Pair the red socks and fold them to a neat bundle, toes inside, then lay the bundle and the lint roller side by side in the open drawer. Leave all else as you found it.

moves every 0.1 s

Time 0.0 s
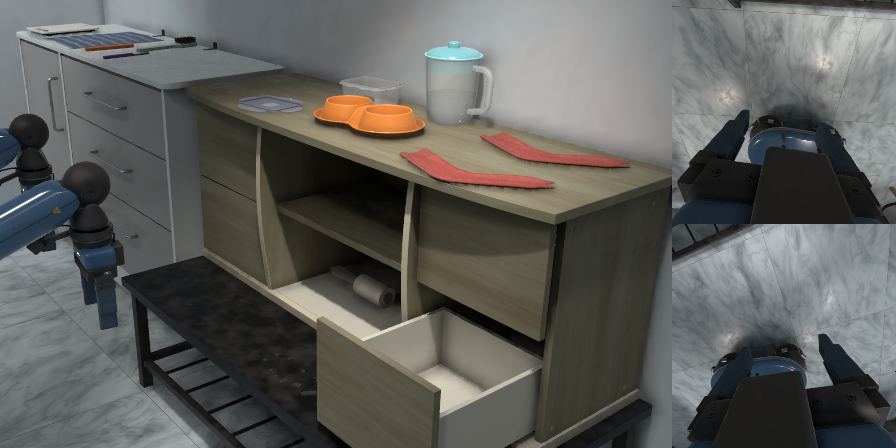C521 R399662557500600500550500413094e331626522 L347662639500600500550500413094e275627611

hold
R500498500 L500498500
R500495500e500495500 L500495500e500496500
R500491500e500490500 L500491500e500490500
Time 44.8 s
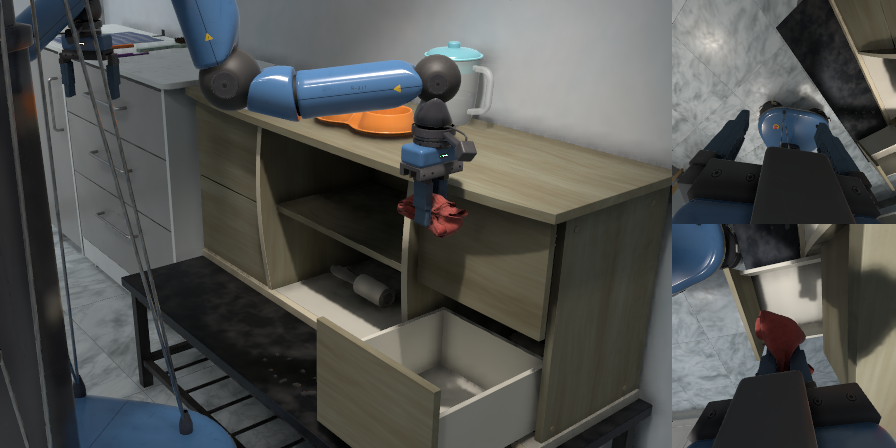C521 R538619557500600500579500562018e458561562 L367595683500600500598500479094e340560611

R500501500 L500501500
R500503500e500503500 L500503500e500503500
R500506500e500507500 L500506500e500507500
R500510500e500511500 L500510500e500511500
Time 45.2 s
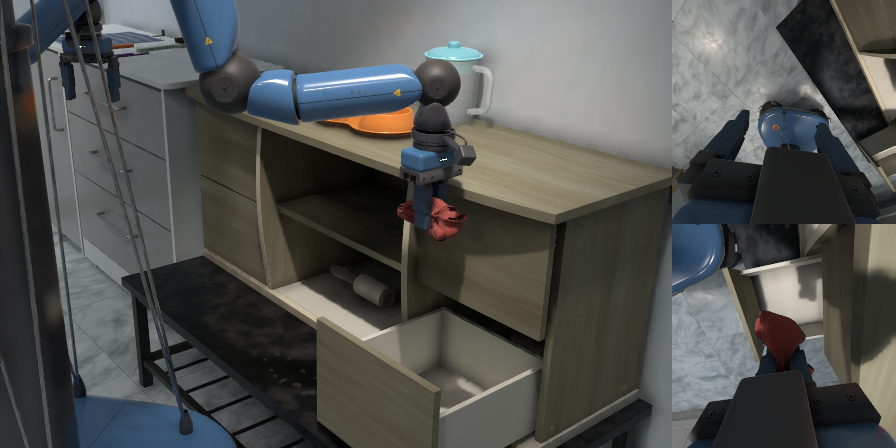C521 R538621557500600500579500562018e458563562 L367597683500600500598500479094e340561611

R500514500e500515500 L500514500e500515500
R500517500e500518500 L500517500e500518500
R500519500e500520500 L500520500e500520500
R500522499e500520500 L500523500e500521499
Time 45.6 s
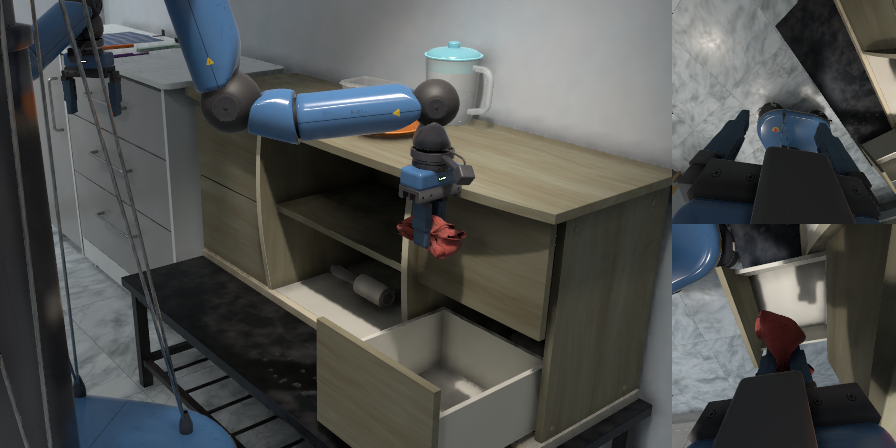C521 R538629557500600500579500562018e458570562 L367605683500600500598500479094e340569611

R500526499e500520500 L500526500e499521498
R500523500e500520500 L500522500e500520499
R500520500e500520500 L500520500e500520500
R500519500e500520500 L500520500e500520500
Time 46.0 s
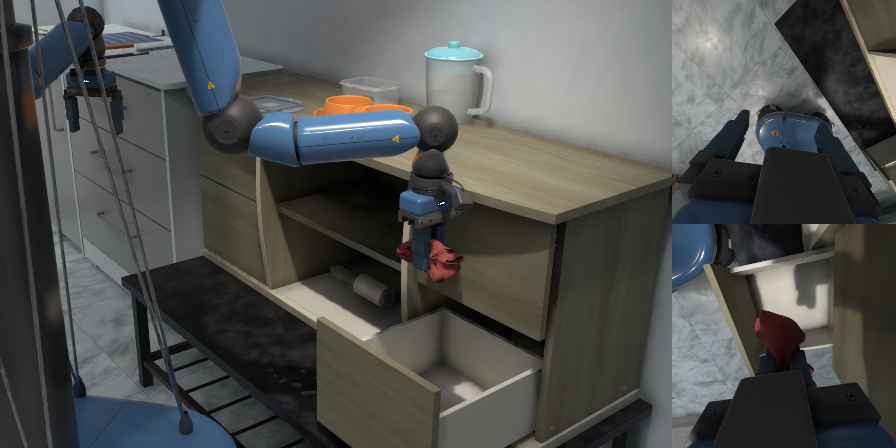C521 R538640557500600500579500562018e458579562 L367616683500600500598500479094e340578611

R499520500e500520500 L499520499e500520500
R500518500e500520500 L499518499e500520500
R500519500e500520500 L500519500e500520500
R500520500e500520500 L500520500e500520500
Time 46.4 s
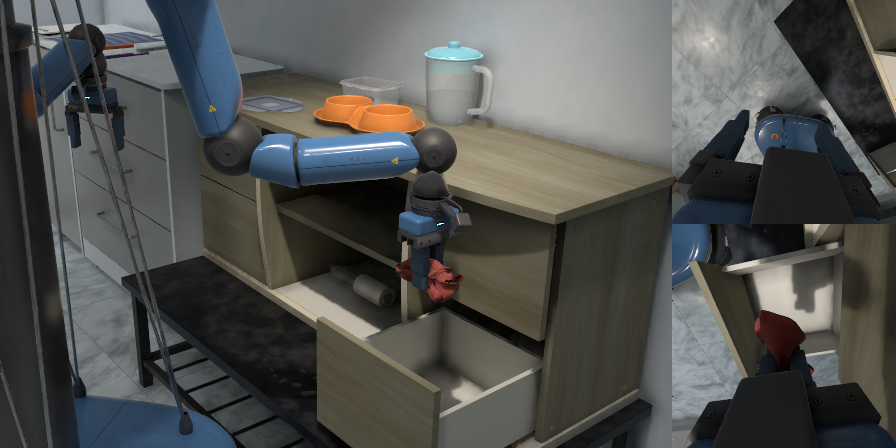C521 R538648557500600500579500562018e458588562 L367625682500600500598500479094e339587611

R499520500e500520500 L500520500e500520500
R500519500e500520500 L500519500e500520500
R500520500e500520500 L500520500e500520500
R500520500e500520500 L500520500e500520500
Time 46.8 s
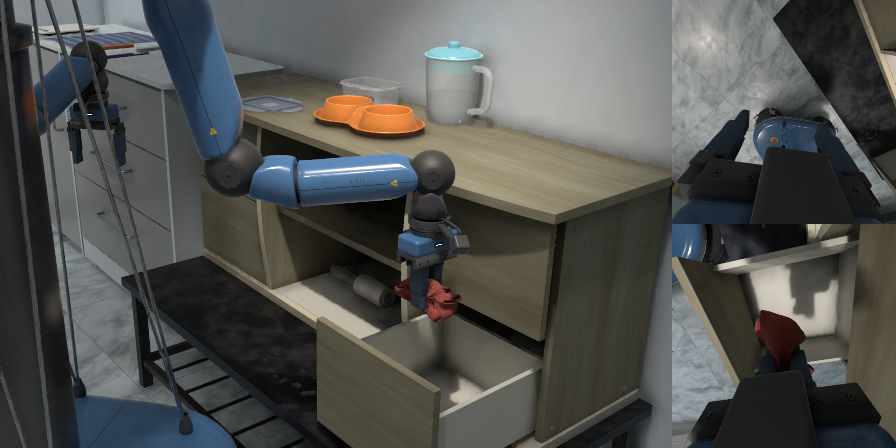C521 R538657557500600500579500562018e458597562 L367634683500600500598500479094e339596611

R500519500e500520500 L500519500e500520500
R500518500e500520500 L500518500e500520500
R500520500e500520500 L500520500e500520500
R500520500e500520500 L500520500e500520500
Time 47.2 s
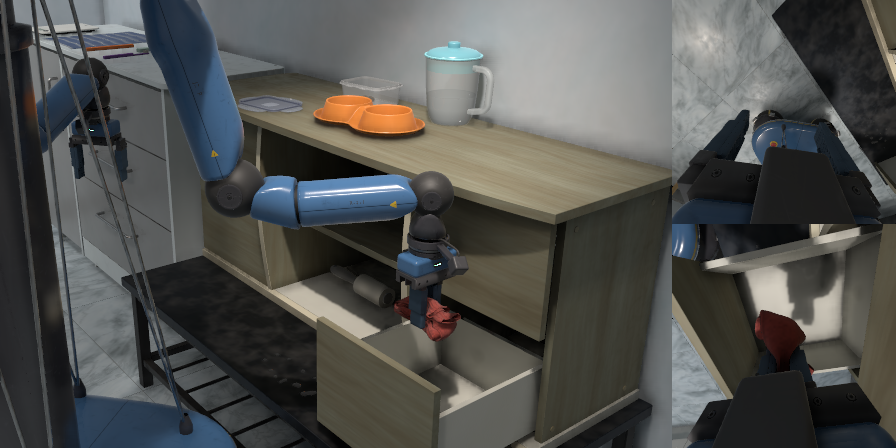C521 R538666557500600500579500562018e458606562 L367642683500600500598500479094e339605611

R500519500e500520500 L500519500e500520500
R500518500e500520500 L500518500e500520500
R500520500e500520500 L500520500e500520500
R500520500e500520500 L500520500e500520500
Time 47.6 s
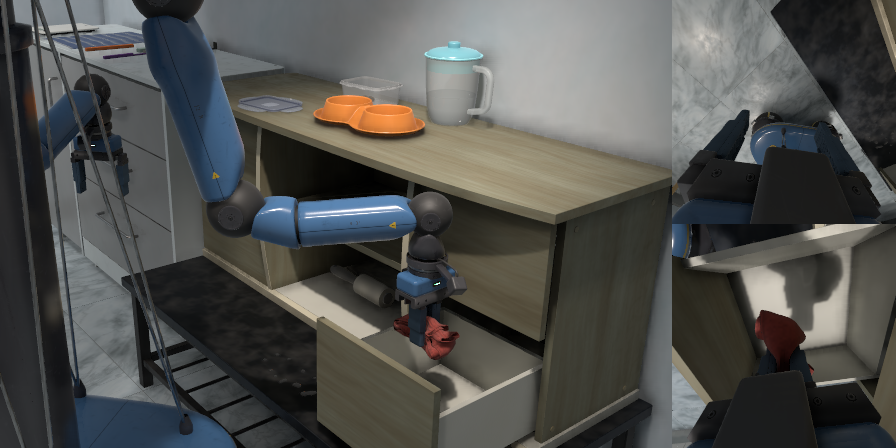C521 R538675557500600500579500562018e458615562 L367651683500600500598500479094e340614611

R500520500e500520500 L500520500e500520500
R500518500e500520500 L500519500e500520500
R500519500e500520500 L500519500e500520500
R500519500e500520500 L500519500e500520500
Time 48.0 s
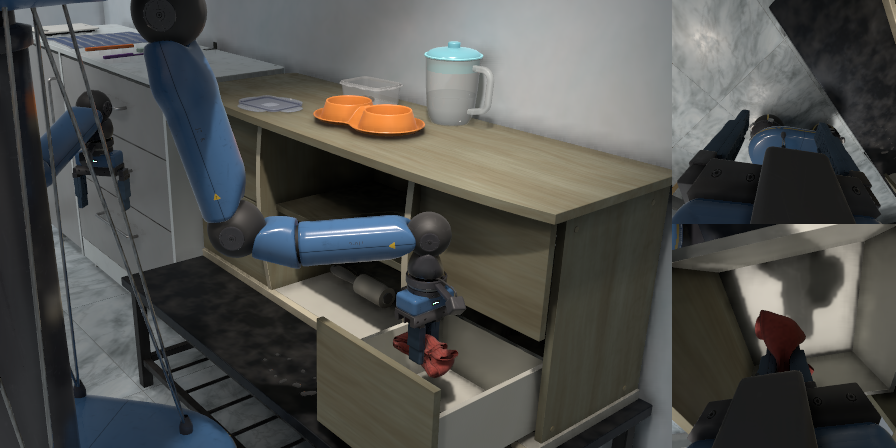C521 R538684557500600500579500562018e458624562 L367660683500600500598500479094e340623611

R500521500e500520500 L500521500e500520500
R500520500e500520500 L500520500e500520500
R500519500e500520500 L500519499e500520500
R500520500e500520500 L500520500e500520500
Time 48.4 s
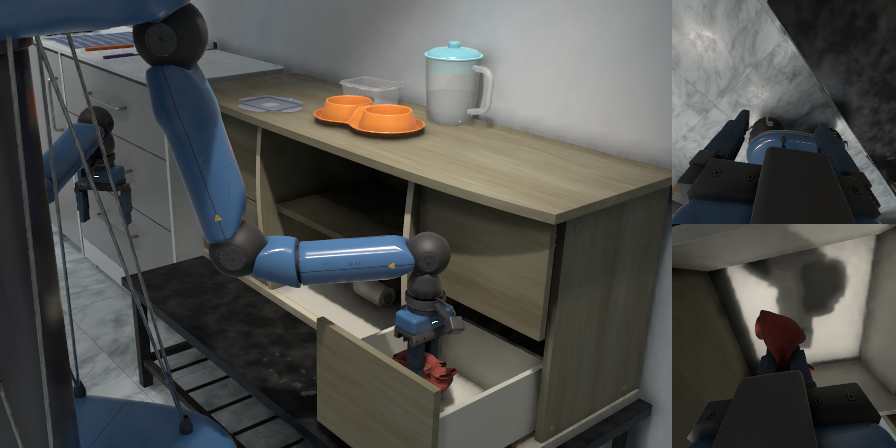C521 R538693557500600500579500562018e458633562 L367669682500600500598500479094e340631611

R500520500e500520500 L499521500e500520500
R500519500e500520500 L499519500e500520500
R500518500e500520500 L500518500e500520500
R499517500e500520500 L500517500e500520501
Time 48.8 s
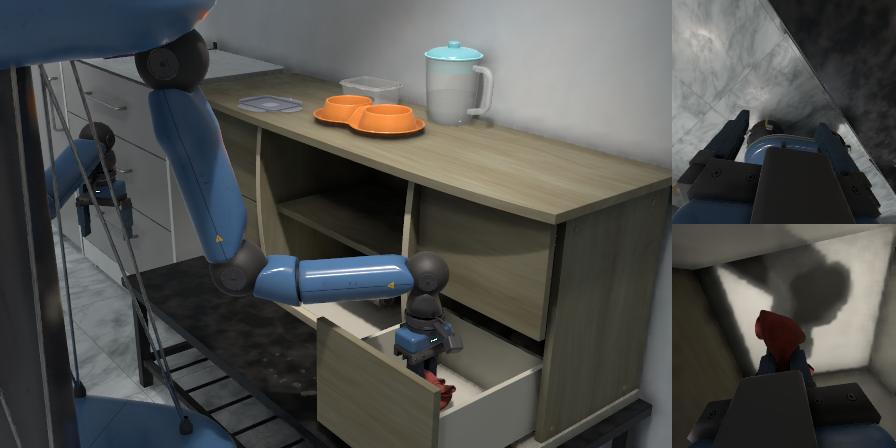C521 R538701557500600500579500562018e458642562 L367678683500600500598500479094e339640611

R499515500e500520500 L500515500e501520501
R500511500e500516500 L500511500e501516501
R501507499e500510500 L500507500e500510501
R500504499 L500504500
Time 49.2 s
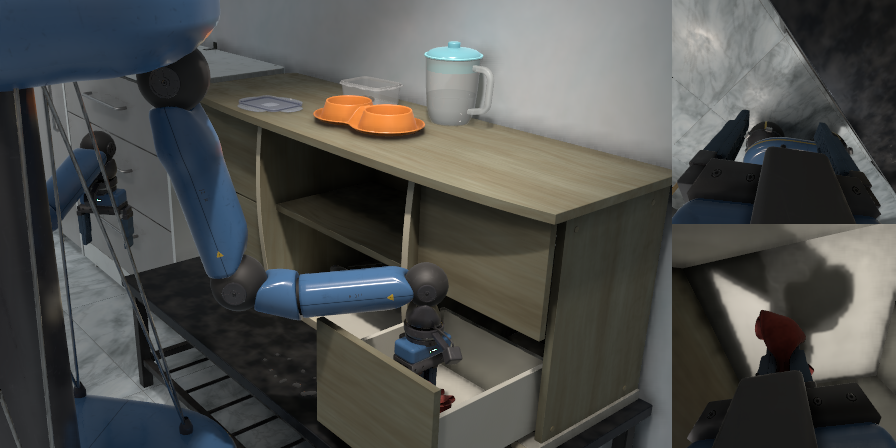C521 R538706557500600500579500562018e458649562 L367682683500600500598500479094e340647611

hold
hold
hold
R503502502
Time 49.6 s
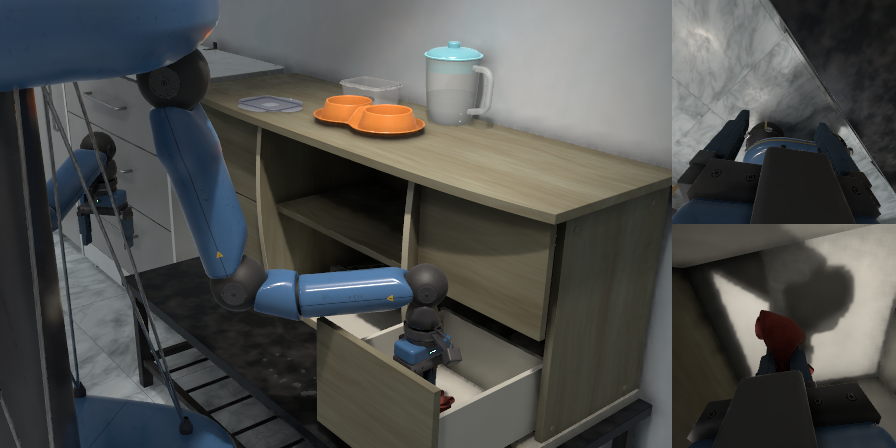C521 R538706557500600500579500562018e458649562 L367682683500600500598500479094e340647611

R505505504
R509507507
R511510509
R513511510
